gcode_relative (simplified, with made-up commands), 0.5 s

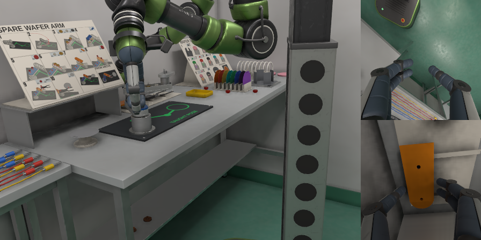R 671 -323 28, 0 0 -100, -94 34 0, 62, tips 0 -40 146, 12 39 147, -12 39 146. L 262 460 229, 0 -1 -100, -37 93 -1, 31, tips 0 25 145, 12 -24 146, -12 -24 146. Base. Camera -12 1098 403, 26 -92 -30, -97 -25 -6

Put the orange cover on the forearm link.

T1 G91 G1 X0.0 Y-0.8 Z-1.5 A0.0 B0.0 C0.0 S54.8
T1 M100 (thumb) 0.0 4.7 0.0
T1 M100 (index) 0.0 -4.8 0.0
T1 M100 (middle) 0.0 -4.8 0.0
T2 G91 G1 X0.0 Y0.0 Z0.0 A0.0 B0.0 C0.0 S31.0
